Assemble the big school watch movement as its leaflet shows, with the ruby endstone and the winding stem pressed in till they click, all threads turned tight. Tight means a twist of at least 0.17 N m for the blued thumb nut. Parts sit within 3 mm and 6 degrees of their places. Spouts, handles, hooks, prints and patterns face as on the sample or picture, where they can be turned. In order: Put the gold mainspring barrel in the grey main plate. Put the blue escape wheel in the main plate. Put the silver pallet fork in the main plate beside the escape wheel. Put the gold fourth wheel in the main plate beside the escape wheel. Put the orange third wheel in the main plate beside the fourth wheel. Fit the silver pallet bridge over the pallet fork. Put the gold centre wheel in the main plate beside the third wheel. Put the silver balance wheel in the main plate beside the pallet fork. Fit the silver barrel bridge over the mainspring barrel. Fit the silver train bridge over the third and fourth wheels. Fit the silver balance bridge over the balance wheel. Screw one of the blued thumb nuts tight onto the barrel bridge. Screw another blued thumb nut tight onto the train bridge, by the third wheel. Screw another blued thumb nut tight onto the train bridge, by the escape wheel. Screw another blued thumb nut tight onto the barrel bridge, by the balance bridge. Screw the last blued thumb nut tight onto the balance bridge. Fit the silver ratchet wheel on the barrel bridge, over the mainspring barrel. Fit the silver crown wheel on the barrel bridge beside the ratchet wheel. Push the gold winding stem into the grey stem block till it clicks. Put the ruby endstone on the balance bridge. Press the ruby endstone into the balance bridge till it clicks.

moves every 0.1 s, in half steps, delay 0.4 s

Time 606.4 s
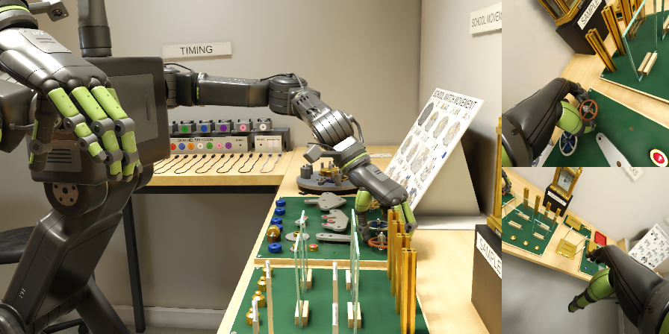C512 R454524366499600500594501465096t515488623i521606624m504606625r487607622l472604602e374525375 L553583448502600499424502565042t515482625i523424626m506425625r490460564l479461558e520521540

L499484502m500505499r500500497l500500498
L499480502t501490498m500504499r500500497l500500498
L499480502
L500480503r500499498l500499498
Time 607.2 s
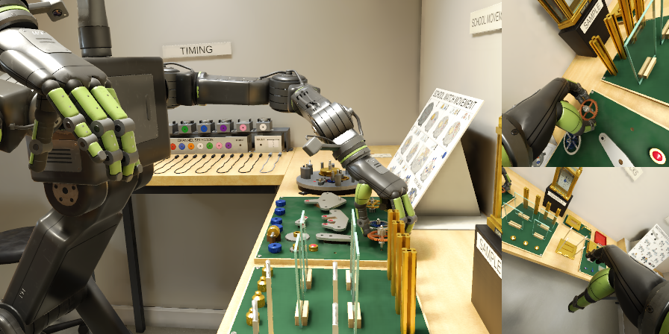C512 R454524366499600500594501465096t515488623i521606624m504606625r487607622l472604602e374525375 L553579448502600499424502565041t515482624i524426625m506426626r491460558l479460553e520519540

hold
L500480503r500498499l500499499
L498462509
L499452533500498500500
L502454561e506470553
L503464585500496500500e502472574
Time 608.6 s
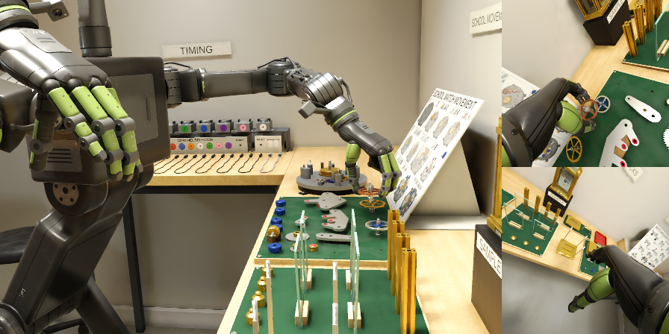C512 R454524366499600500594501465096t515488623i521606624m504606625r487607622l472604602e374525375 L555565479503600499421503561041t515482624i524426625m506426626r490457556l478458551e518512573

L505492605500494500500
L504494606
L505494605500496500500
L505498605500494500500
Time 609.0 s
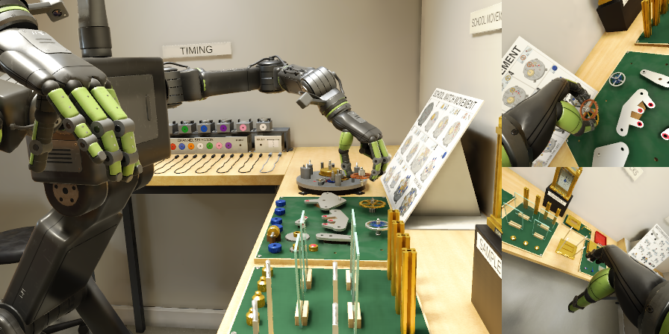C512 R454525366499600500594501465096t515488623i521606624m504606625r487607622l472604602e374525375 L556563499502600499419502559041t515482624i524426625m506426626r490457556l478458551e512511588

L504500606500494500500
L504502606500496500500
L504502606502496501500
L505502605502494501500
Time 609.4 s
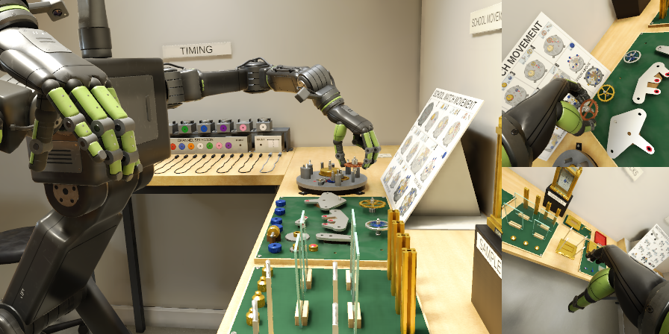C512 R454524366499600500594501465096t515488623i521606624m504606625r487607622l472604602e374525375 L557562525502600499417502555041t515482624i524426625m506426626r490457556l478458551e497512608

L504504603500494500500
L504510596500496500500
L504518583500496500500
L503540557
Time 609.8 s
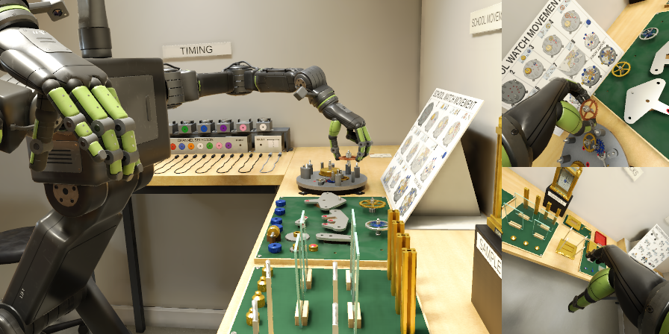C512 R454524366499600500594501465096t515488623i521606624m504606625r487607622l472604602e374525375 L558563548502600500415502552041t515482624i524426625m506426626r490457556l478458551e484514619

L501558527
L499552507
L499534502
L498514499
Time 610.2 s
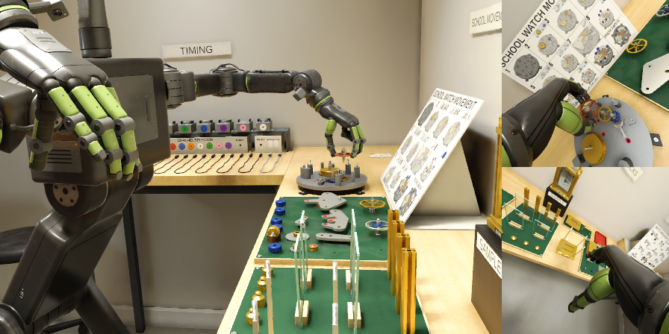C512 R454524366499600500594501465096t515488623i521606624m504606625r487607622l472604602e374525375 L559566567502600499413502549041t515482624i524426625m506426626r490457556l478458551e475514623

hold
hold
hold
L500498500
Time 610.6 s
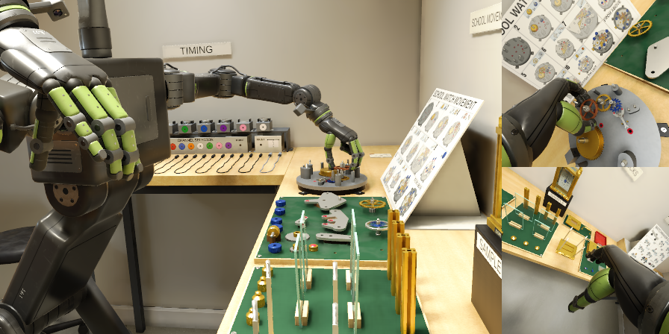C512 R454524366499600500594501465096t515488623i521606624m504606625r487607622l472604602e374525375 L559576569502600500413502549041t515482624i524426625m506426626r490457556l478458551e475515623

hold
L501498498
L501498498
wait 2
L498502499
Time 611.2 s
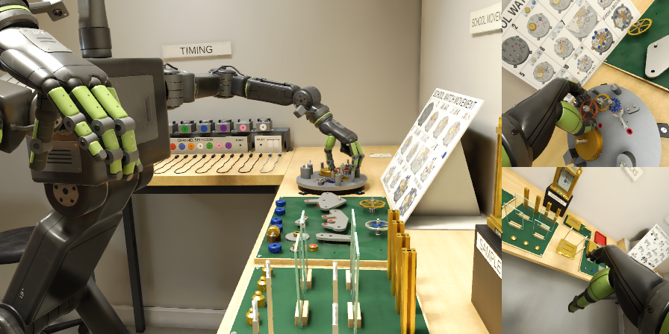C512 R454524366499600500594501465096t515488623i521606624m504606625r487607622l472604602e374525375 L559577569502600500413502549041t515482624i524426625m506426626r490457556l478458551e475515623

L497504497
L497504497
L498504499
L499504502
L499504502
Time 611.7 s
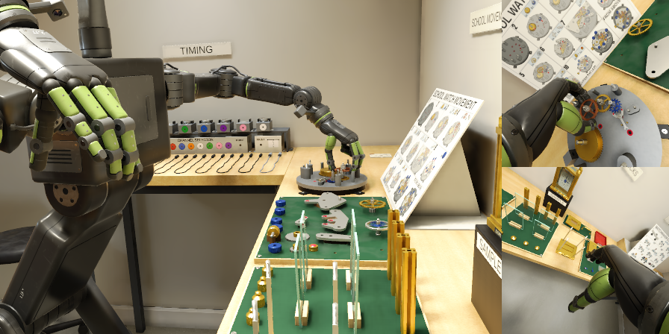C512 R454524366499600500594501465096t515488623i521606624m504606625r487607622l472604602e374525375 L560577568502600500413502549041t515482624i524426625m506426626r490457556l478458551e476515623

hold
L500500500
hold
hold
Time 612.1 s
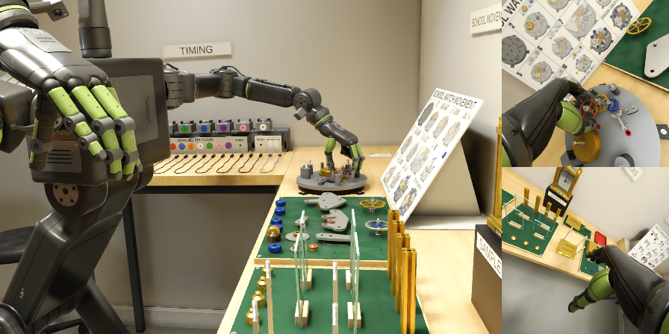C512 R454524366499600500594501465096t515488623i521606624m504606625r487607622l472604602e374525375 L559578568502600500413502549041t515482624i524426625m506426626r490457556l478458551e476515623

L497502500
L497506500
L500504500
L500500500
hold
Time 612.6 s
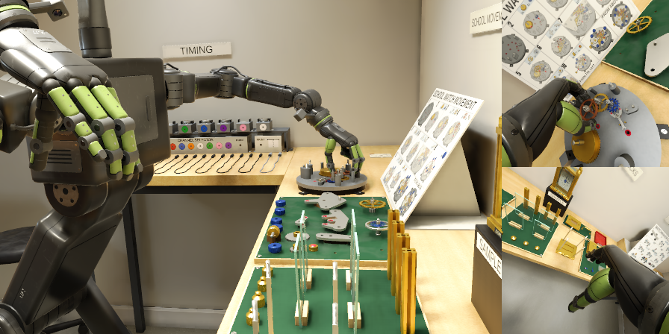C512 R454524366499600500594501465096t515488623i521606624m504606625r487607622l472604602e374525375 L559579568502600500413502549041t515482624i524426625m506426626r490457556l478458551e476515623

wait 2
Lt501493499i499504499m500503499
Lt500498500i500501500m500501500
Lt500501500i500499500m500499500
Lt500503500i500497500m500497500
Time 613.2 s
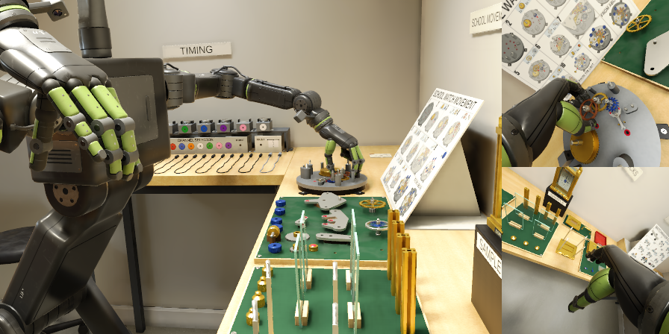C512 R454524366499600500594501465096t515488623i521606624m504606625r487607622l472604602e374525375 L559580568502600500413502549041t515482624i524425625m506426625r490457556l478458551e476515623

Lt500504500i500496500m500496500
hold
Lt500501500m500497500r500501504l500501503
hold
L500496500m500499500r500502507l501502506
L500486500l500501503
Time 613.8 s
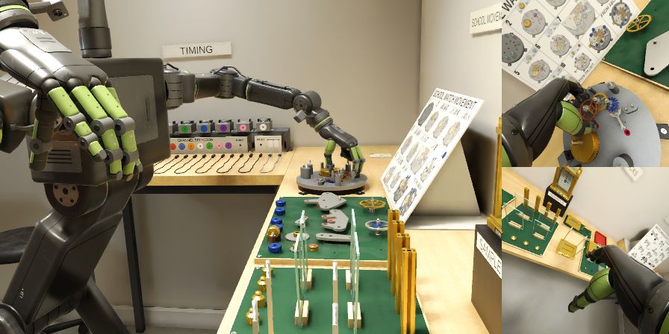C512 R454524366499600500594501465096t515488623i521606624m504606625r487607622l472604602e374525375 L559580568502600500413502549049t515486624i524421625m506422626r490457556l478458551e476515623

L500474500r500499503l500500503
L497454500r500500502l500500502
L497440500r500500502
L499448502r500501502
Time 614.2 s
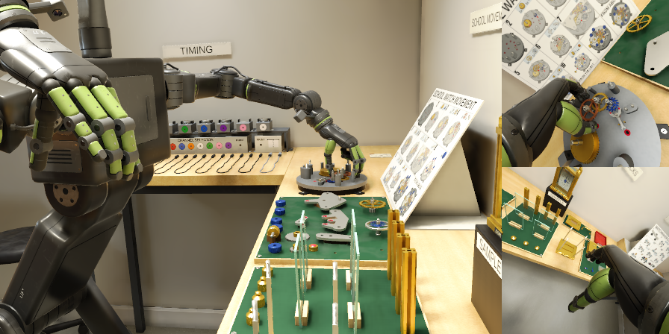C512 R454524366499600500594501465096t515488623i521606624m504606625r487607622l472604602e374525375 L559579568502600500413502549050t515486624i524421625m506420626r490459562l478460556e476515623

L500466500l501500501
L500484500
Ll500501501
Ll500501501
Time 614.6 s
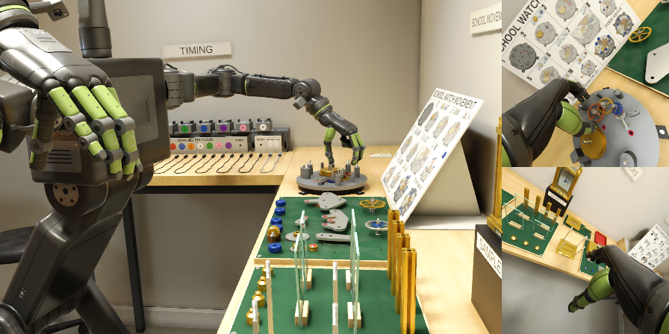C512 R454524366499600500594501465096t515488623i521606624m504606625r487607622l472604602e374525375 L559569568502600500413502549050t515486624i524421625m506420626r490459565l478460558e475515623

hold
L497498497t500494500i500506500m500506500
L490496481498500499500t500498500i500501500m500501500
L479496460500498497500t500494500i499503500m500503499r500500499l500500499
L471496438500498497500i500505500m500506500r500500501l501500500
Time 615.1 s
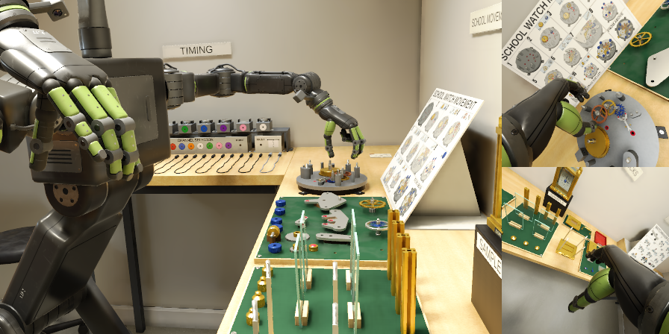C512 R454524366499600500594501465096t515488623i521606624m504606625r487607622l472604602e374525375 L559566568502600500413502549050t515486624i524421625m506420626r490459566l478461560e475514623

L464496424t500496500m500505500
L457498414498498499500t500496500i500505500m500505500r500500501
L455498407497498497500t500496500i500505500m500505500e534496484
Re497498500 L456498405497498497500t500496500e543492476
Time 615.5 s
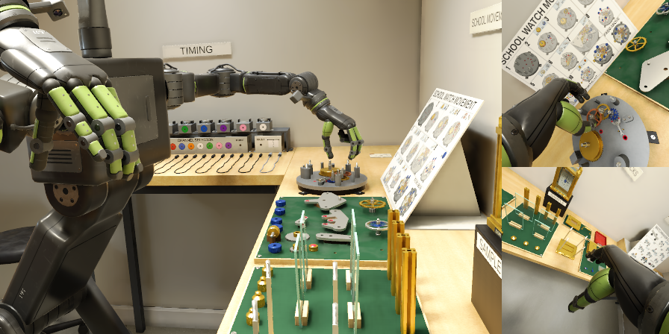C512 R454524366499600500594501465096t515488623i521606624m504606625r487607622l472604602e374525375 L557566562503600499413503548042t515481624i524424625m506424625r490460565l478461559e475514623

L454500404t500499500i500501500m500501500
L453502405498498499500t500494499i499503499m500503499r500500498l500500499
L453504405498498499500t500498500i500502500m500502500r499500500l499500500
L455506407498498496500t500495499i500503499m500504499r500500499l500500499
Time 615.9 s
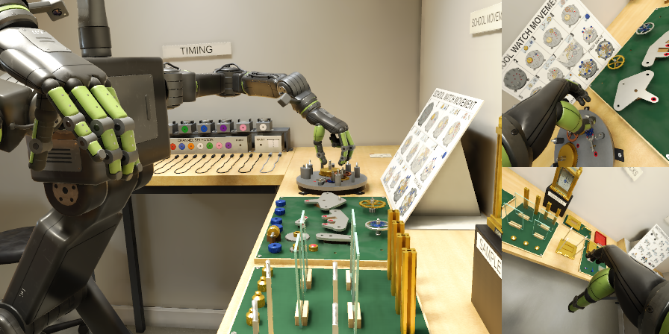C512 R454524366499600500594501465096t515488623i521606624m504606625r487607622l472604602e374525375 L548565543505600498412506547030t515476624i524431626m506431625r490460566l479461560e480514621

L455510407498498496500t500501500i500499500m500499500r500500501l500500501e572502430
L455514407498498499500e574500416
L455516407498498499500
L453518408497498497500
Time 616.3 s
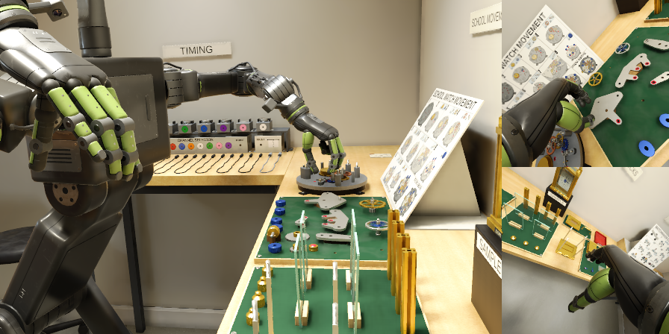C512 R454524366499600500594501465096t515488623i521606624m504606625r487607622l472604602e374525375 L538566522507600497412508546024t515473624i523434625m506434625r490460565l479461559e493514612

L455518409497498497500
L460522419497498497500
L468522435e528518412
L479524462
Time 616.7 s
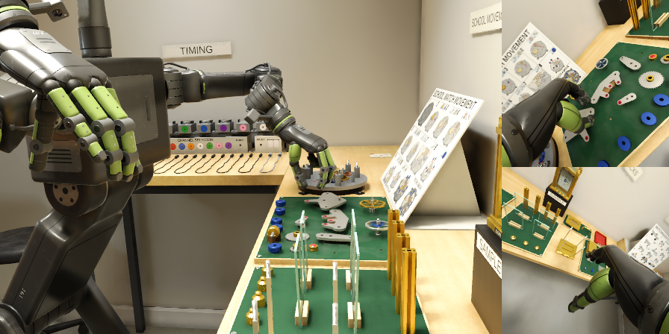C512 R454525366499600500594501465096t515488623i521606624m504606625r487607622l472604602e374525375 L528570501509599496411510545025t515473624i523433625m506433625r490460566l479461560e508515594

L490522487
L497514500
hold
hold
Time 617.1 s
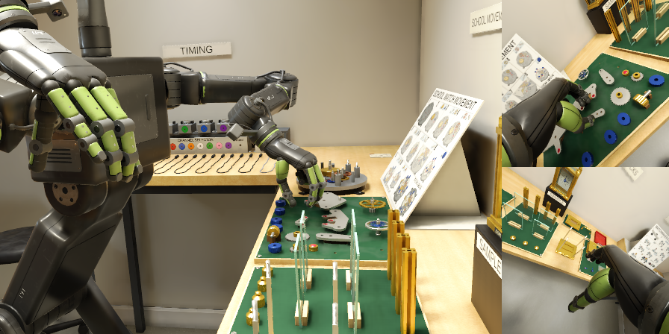C512 R454524365499600500594501465096t515488623i521606624m504606625r487607622l472604602e374525375 L520575484511599494411512543025t515473624i523433625m506433625r490460566l479461560e518521571

L499500502501500498500
hold
hold
hold
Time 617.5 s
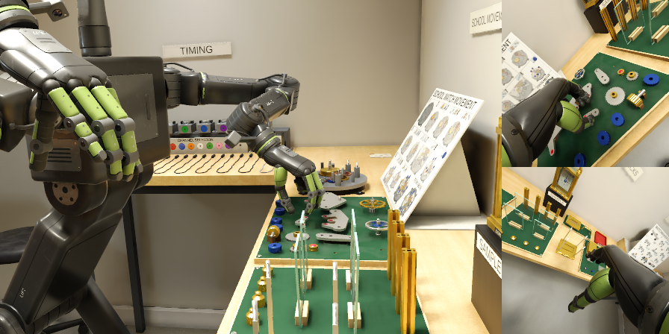C512 R454524366499600500594501465096t515488623i521606624m504606625r487607622l472604602e374525376 L520577483511599493411512543025t515473624i523433625m506433625r490460566l479461560e518522570

hold
L498498506
hold
hold
L497498503
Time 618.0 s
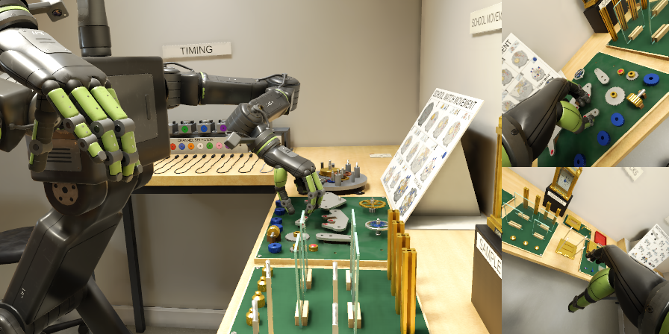C512 R454525366499600500594501465096t515488623i521606624m504606625r487607622l472604602e374525376 L520577483511599494411513543025t515473624i523433625m506433625r490460566l479461560e519522570

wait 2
L500512503
L500526503
L499528502
L499522502
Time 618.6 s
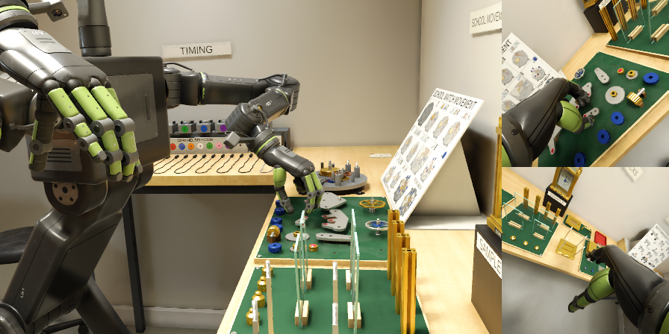C512 R454524366499600500594501465096t515488623i521606624m504606625r487607622l472604602e374525376 L519577484511599494411513543025t515473624i523433625m506433625r490460566l479461560e518522570

L499512502
hold
hold
Lt500497500i500504500m500504500
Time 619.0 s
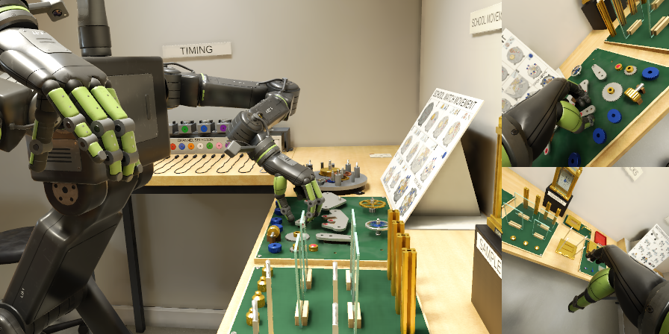C512 R454524366499600500594501465096t515488623i521606624m504606625r487607622l472604602e374525376 L519582484511599494411513543025t515473624i523433625m506433625r490460566l479461560e518525570

hold
Lt500497500m500504500
Lt500497500i500504500m500504500
Lt500497500m500504500
Li500504500m500504500
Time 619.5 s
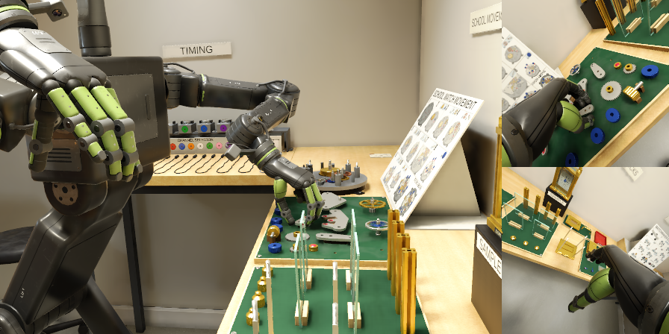C512 R454524366499600500594501465096t515488623i521606624m504606625r487607622l472604602e374525376 L519583484511599494411513543021t515471624i523436625m506436625r490460566l479461560e518526570

Lt500502500i500504500m500505500
Lt500497499i500501499m500501499l500500499
Lt501491498i500502499m500502499r500500497l500500498
Lt501484496i499504499m500503498l501500497
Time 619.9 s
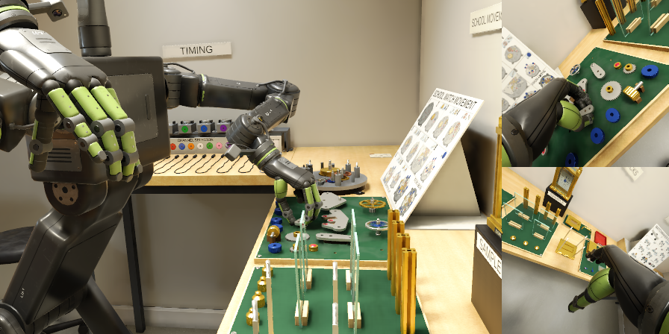C512 R454524366499600500594501465096t515488623i521606624m504606625r487607622l472604602e374525376 L519583484511599494411513543015t515469624i523439625m506439625r490460566l479461560e518526570

Lt501486496i499505498m500505497r500500497
Li499508497m499507497r500500497l501499497
Lr500500497
L500492503i499508498r500500497l500500498
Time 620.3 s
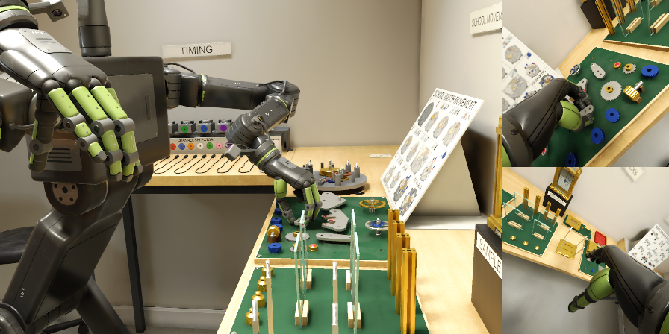C512 R454524366499600500594501465096t515488623i521606624m504606625r487607622l472604602e374525376 L519583484511599494411513543013t516468624i524440625m506440625r490460565l478461559e518526570

L500486503t500487496m500506498r500500497l500500498
L499482502
L497482503r500499497l500499498
L499482502
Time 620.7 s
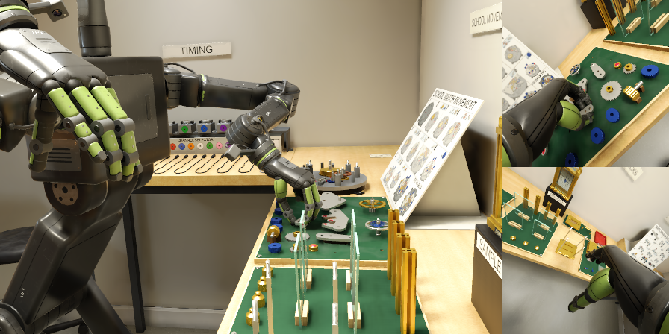C512 R454524366499600500594501465096t515488623i521606624m504606625r487607622l472604602e374525376 L519583484511599494411513543012t516468624i524440625m506441625r490460561l479460555e518526570

L500482503e503486500
Lt501487496r499499499l500499499e503488500
hold
hold
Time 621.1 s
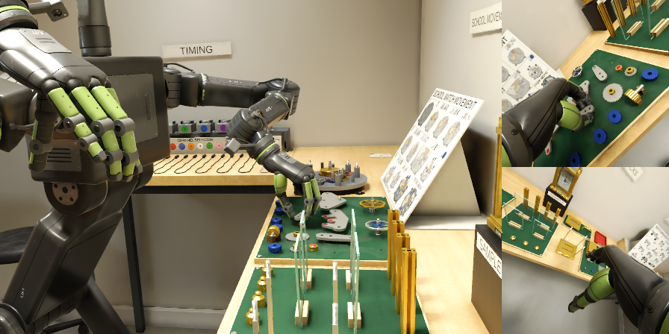C512 R454524366499600500594501465096t515488623i521606624m504606625r487607622l472604602e374525376 L519580484511599494411513543012t515468624i524440625m506441625r490459558l479460553e518525570

Lr500499499l500499499
L499496504
L501486511
L508476525
L520472555
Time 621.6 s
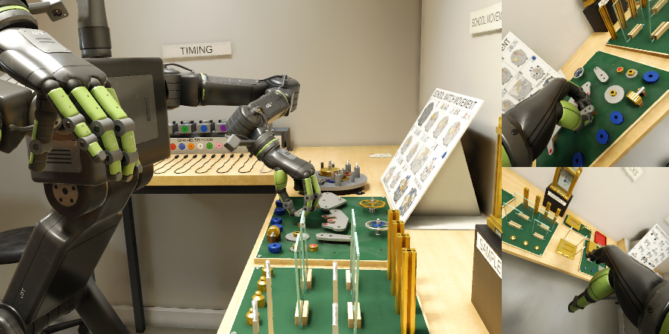C512 R454524366499600500594501465096t515488623i521606624m504606625r487607622l472604602e374525375 L520579484511599494411513544012t515468624i524440625m506441625r490458557l478458552e518523570

L531472579500502500500
L537474594e450474609
L539476598e440472606
L537478597
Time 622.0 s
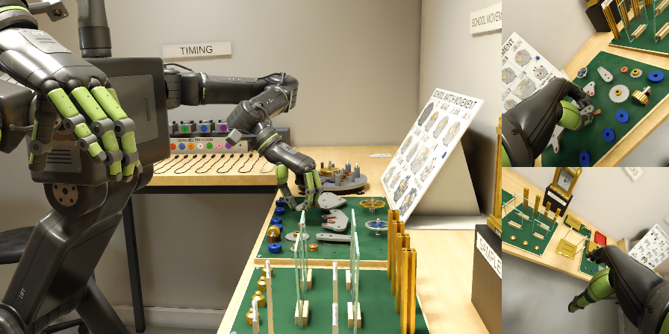C512 R454525365499600500594501465096t515488623i521606624m504606625r487607622l472604602e374525375 L522575490511599494411513543012t515468624i524440625m506441625r490458556l478458551e516520578

L534480597503502500500
L532484600
L529490604
L526494604500502500500
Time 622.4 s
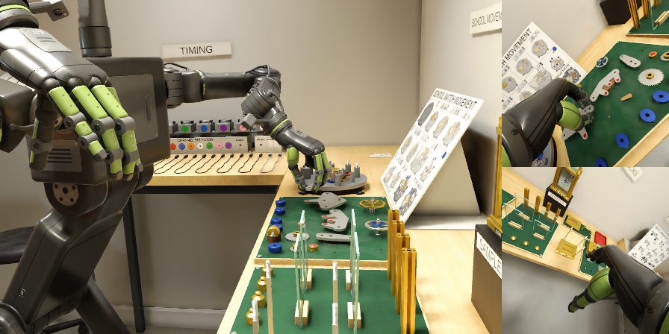C512 R454524366499600500594501465096t515488623i521606624m504606625r487607622l472604602e374525375 L529570507511599495411513544012t515468624i524440625m506441625r490458556l478458551e508516596

L524498604
L522502606
L521508602
L515524579501502498500t502487496r500499500
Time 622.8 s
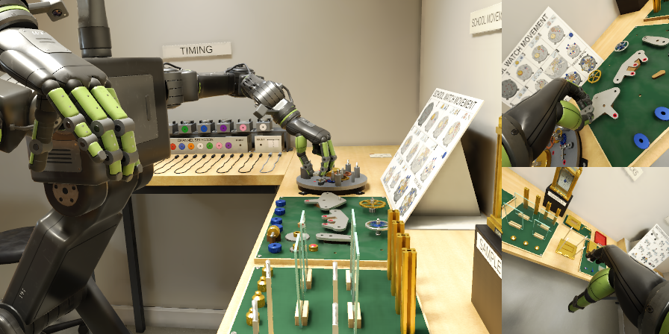C512 R454524366499600500594501465096t515488623i521606624m504606625r487607622l472604602e374525375 L536568529511599496412512546012t515468624i524440625m506441625r490458556l478458551e489514615

L512538556
L506540528
L502532510
L500516500
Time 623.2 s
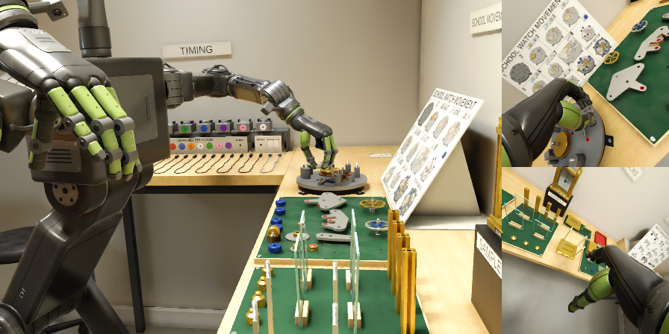C512 R453524366499600500594501465096t515488623i521606624m504606625r487607622l472604602e374525375 L541569551511599496412512546012t515468624i524440625m506441625r490458556l478458551e470514625

hold
hold
hold
hold
